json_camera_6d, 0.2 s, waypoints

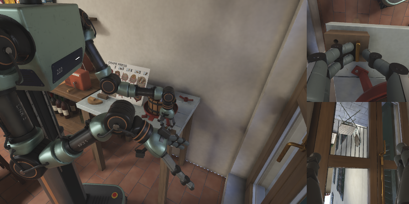R 95 175 487, 77 59 26, 5 -46 88, 126, tips 0 -75 146, 12 74 147, -12 74 147. L 77 156 1021, -2 85 53, -88 -27 40, 14, tips 0 16 145, 12 -15 147, -12 -15 147. Base. Camera 730, 2 -85 -53
{"right": {"position": [0.095, 0.175, 0.487], "rotation": [-0.641, 0.664, 0.386, 0.051, -0.465, 0.884], "gripper": 0.126, "thumb": [0.000, -0.075, 0.146], "index": [0.012, 0.074, 0.147], "middle": [-0.012, 0.074, 0.147]}, "left": {"position": [0.077, 0.156, 1.021], "rotation": [-0.482, 0.457, -0.747, -0.876, -0.274, 0.398], "gripper": 0.014, "thumb": [0.000, 0.016, 0.145], "index": [0.012, -0.015, 0.147], "middle": [-0.012, -0.015, 0.147]}, "base": [0.000, 0.000, 0.000]}

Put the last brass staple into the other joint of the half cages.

{"right": {"position": [0.095, 0.175, 0.486], "rotation": [-0.641, 0.665, 0.384, 0.051, -0.462, 0.885], "gripper": 0.126, "thumb": [0.000, -0.075, 0.146], "index": [0.012, 0.074, 0.147], "middle": [-0.012, 0.074, 0.147]}, "left": {"position": [0.077, 0.154, 1.021], "rotation": [-0.490, 0.455, -0.744, -0.872, -0.266, 0.412], "gripper": 0.000, "thumb": [0.000, 0.009, 0.145], "index": [0.012, -0.007, 0.147], "middle": [-0.012, -0.007, 0.147]}, "base": [0.000, 0.000, 0.000]}
